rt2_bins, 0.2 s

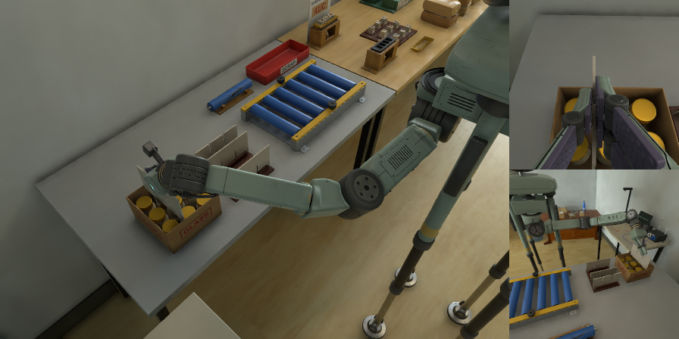R 690 594 178, 78 -4 -62, -5 -100 1, 2. Base. Camera 66 881 880, 46 -49 -74, -76 -65 -4

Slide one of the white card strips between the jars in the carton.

0 128 128 120 128 128 128 255 128 128 128
